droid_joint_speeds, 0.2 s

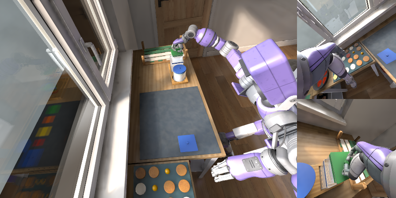R joints 152 94 -92 75 -111 76 -161, 430 -690 188, 3 -2 -100, 75 -66 4, 4, tips 17 33 106, 19 59 108, 7 45 63, -10 44 56. L joints 156 71 -66 120 97 -106 50, 407 271 338, 0 0 -100, -100 0 0, 96, tips 15 12 123, 21 -106 124, 4 -106 125, -13 -107 122. Torso joints 283. Base. Camera 626 380 915, 8 -63 -77, -99 5 -13

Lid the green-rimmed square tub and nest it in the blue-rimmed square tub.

[-0.20, 0.11, -0.14, 0.13, 0.06, -0.30, 0.13, 1.00, 0.000, 0.000, 0.000, 0.000, 0.000, 0.000, 0.000, 0.000, 0.000, 0.000, 0.000, 0.000, 0.00, 0.00, 0.00, 0.00, 0.00, 0.00, 0.00, 0.00, 0.000, 0.000, 0.000, 0.000, 0.000, 0.000, 0.000, 0.000, 0.000, 0.000, 0.000, 0.000, 0.000, 0.000, 0.000, 0.00]
